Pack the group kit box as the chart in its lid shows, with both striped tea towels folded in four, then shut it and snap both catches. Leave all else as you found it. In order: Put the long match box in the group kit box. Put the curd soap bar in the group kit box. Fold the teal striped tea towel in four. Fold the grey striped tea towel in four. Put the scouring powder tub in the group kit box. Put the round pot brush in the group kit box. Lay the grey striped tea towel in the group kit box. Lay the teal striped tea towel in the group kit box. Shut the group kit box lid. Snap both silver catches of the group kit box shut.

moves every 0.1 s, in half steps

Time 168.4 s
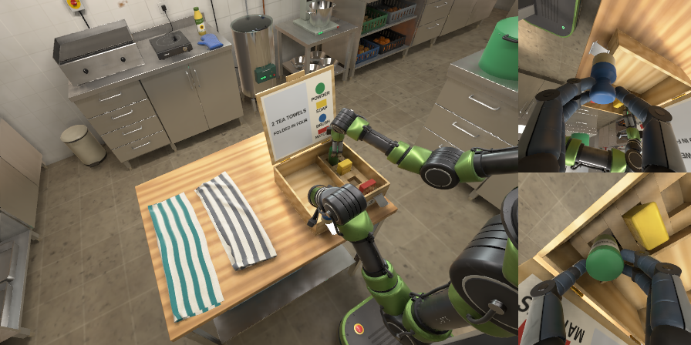C550 R562708452500600501496501400042t500469645i512530646m488528646e625656375 L537675357526591531424500565027t500522645i512479646m488477647e576683278

R502510499
R502510499
R502512499t500512497i500492499
R502512499
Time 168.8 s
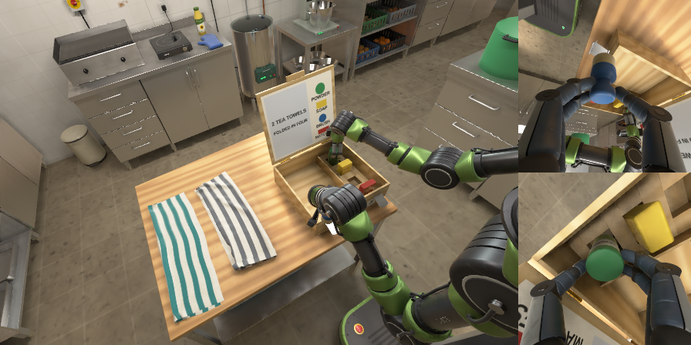C550 R562710452500600501496501400042t500470645i512530646m488528646e625656375 L537675357526591531424500565027t500522645i512479646m488477647e576683278

R503512497
R503510497
R503510497
R501508498
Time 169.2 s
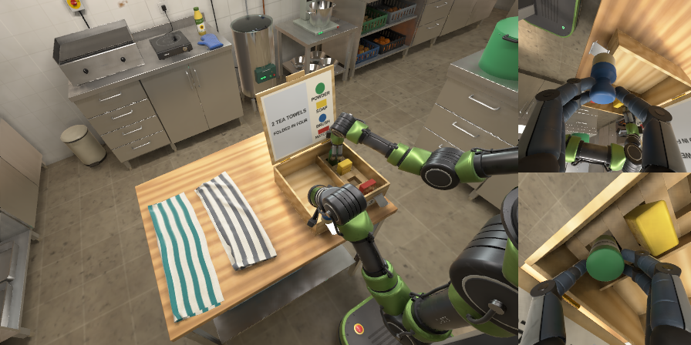C550 R562713452500600501496501400042t500470645i512530647m488528646e625656375 L537675357526591531424500565027t500522645i512479646m488477647e576683278

R501506498
hold
R502500499
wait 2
R502502499t500505499i500495499m500496499
Rt500499500i500499500m500499500
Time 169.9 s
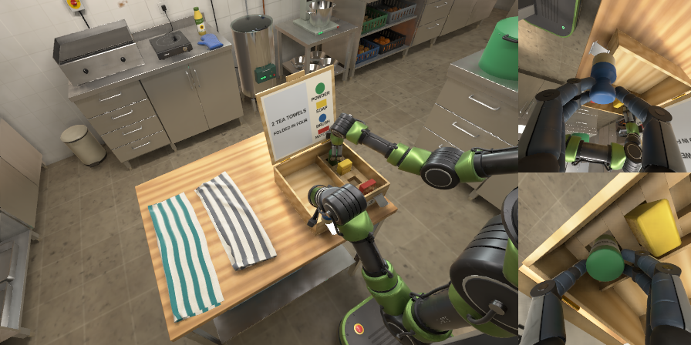C550 R562713452500600501496501400044t500469645i512531646m488529646e625656375 L537675357526591531424500565027t500522645i512479646m488477647e576682278

Rt500499500i500502500m500501500
Rt500498500i500503500m500503500
Rt500497500i500504500m500504500
Rt500493500i500507500m500508500
Rt500493500i500505500m500507500 Lt500491497i500508497m500509498
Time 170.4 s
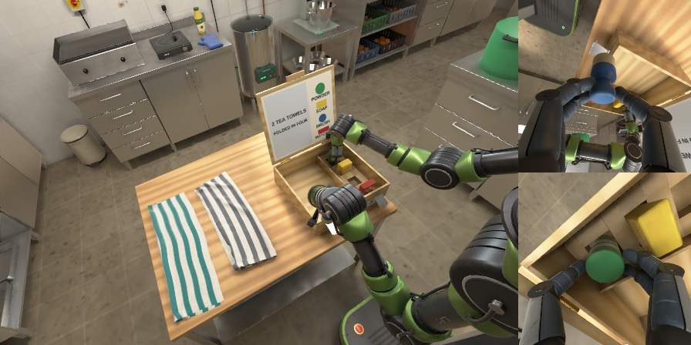C550 R562714452500600501496501400052t500465645i512535647m488533646e625656375 L537675357526591531424500565027t500522645i512479646m488477647e576683278

hold
hold
Ri500501500
R502494501t500498500
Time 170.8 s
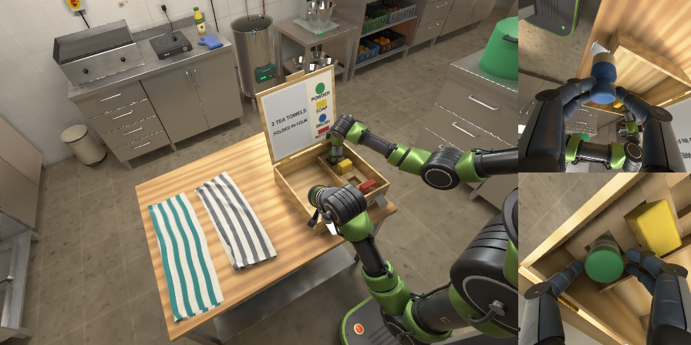C550 R562714451500600501496501400059t500461645i512538646m488538646e625656375 L537675356526591531424499565027t500522645i512480645m488477647e576683278

R502486501
R502472501
R502456499
R507440496
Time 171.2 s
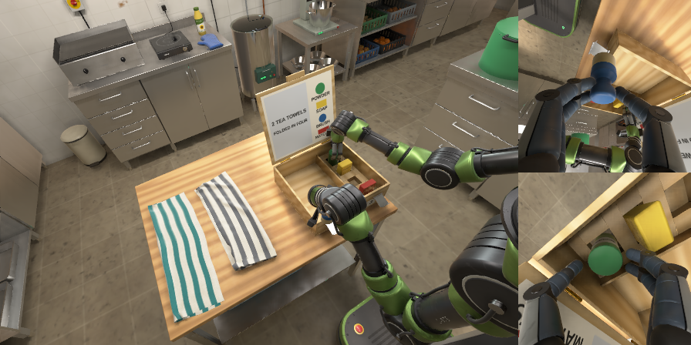C550 R562709452500600501496501400061t500460645i512538646m488538646e625656375 L537675357526591531424500565027t500522645i512480645m488477647e576683278

R516426494502500501500t500501500
R534422491502498501500
R554428486502496501500
R578438482504494501500
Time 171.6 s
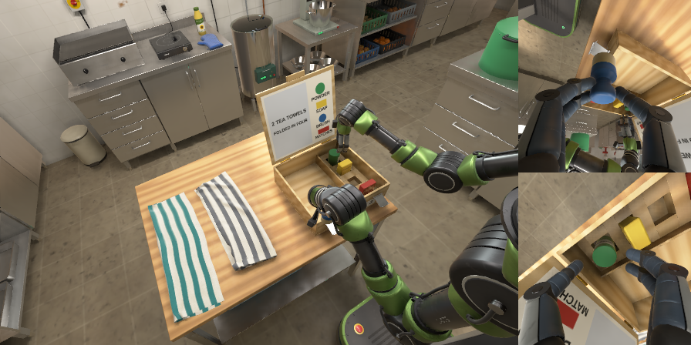C550 R568696450499600502498502400060t500460645i512538646m488538646e628659373 L537675357526591531424500565027t500522645i512480645m488477647e576683278

R602450477504494501500
R618460473506494502500 L505498504
R629468470505492504500 L511500511500502500500
R631472470505492504500 L523500529500506500500
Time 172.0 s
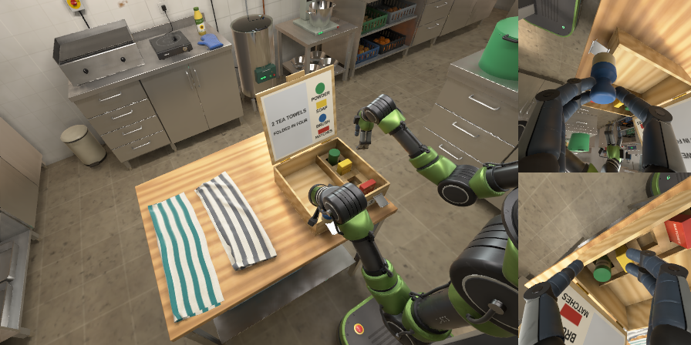C550 R588689446497600506502506400060t500460645i512538646m488538646e640669367 L538675358526591531424500565027t500522645i512480645m488477647e576682278

R635476469505492504500 L538502550500510500500
R635480469506492502500 L554504575499514502500
R635482469506492502500 L569506596502516501500
R629484470506492502500 L579508611502518501500
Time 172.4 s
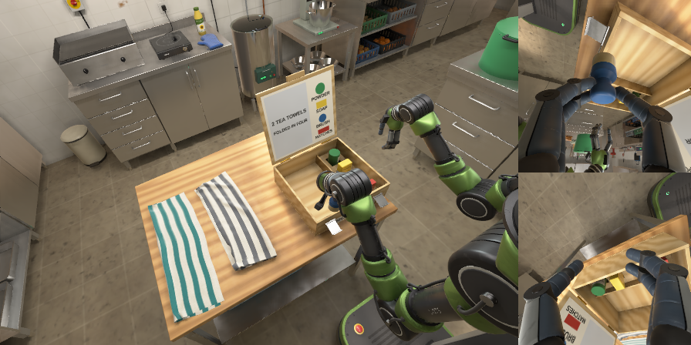C550 R610686441495599510506510401060t500460645i512538646m488538646e654676358 L547676371528592529430499571027t500522645i512480645m488477647e573682283

R616486472505494504500 L585510619502520501500
R594490476503494503500 L588512622502522501500
R569492484502496501500 L588514624502522501500
R543494489 L588516624502522501500
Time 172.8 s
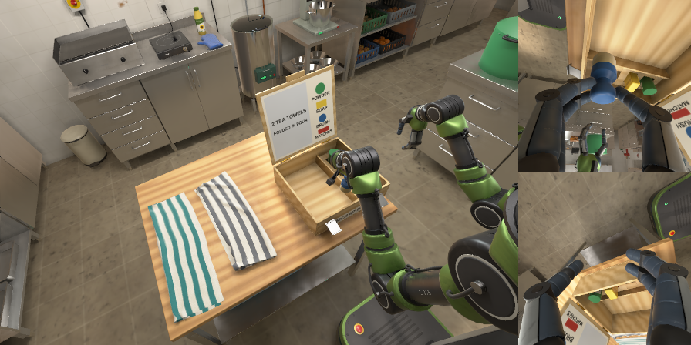C550 R626684438493599512509512401060t500460645i512538646m488538646e663680350 L562679392531592525439499579027t500522645i512480645m488477647e572680296

L587520626502520501500
R507498496500500500500 L583526619502520501500
L576534606502518501500
L563546586502516499500
